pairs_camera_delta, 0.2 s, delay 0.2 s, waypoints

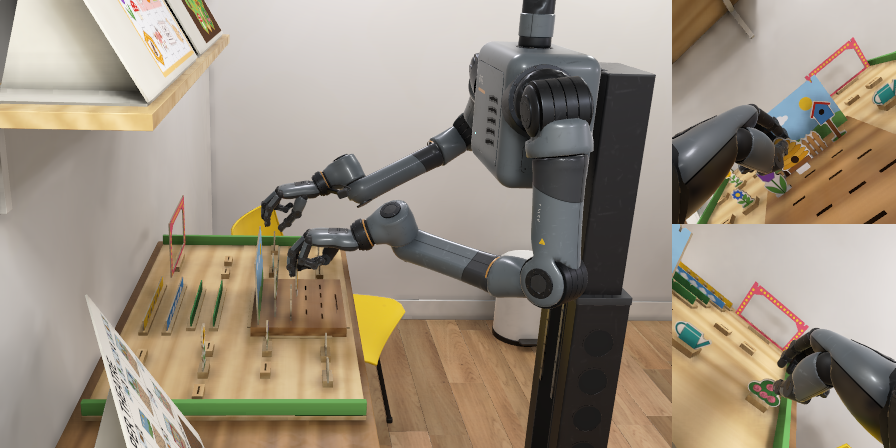R -147 0 1957, -43 87 23, -89 -37 -26, 21, tips 17 36 124, 26 73 125, 6 73 125, -12 33 67. L -67 98 1602, -50 82 29, 87 48 13, 0, tips 21 -58 113, 25 -69 125, 6 -66 128, -12 -33 68. Base. Camera 704, 3 -95 -31

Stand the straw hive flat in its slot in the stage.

R: position x=+0 y=+1 z=-1 rotation rx=+0.2 ry=+0.2 rz=+0.0 grip=-1 thumb thumb_x=+0 thumb_y=+1 thumb_z=+0 index index_x=+0 index_y=+1 index_z=+0 middle middle_x=+0 middle_y=+0 middle_z=+0 ring ring_x=+0 ring_y=+0 ring_z=+0 | L: position x=-2 y=+4 z=+1 rotation rx=+0.1 ry=+0.1 rz=+0.0 thumb thumb_x=+4 thumb_y=-18 thumb_z=-15 index index_x=-1 index_y=+12 index_z=-3 middle middle_x=+0 middle_y=+10 middle_z=-3 ring ring_x=+0 ring_y=+0 ring_z=+0 | base forward=+0 left=+0 turn_left=+0.0
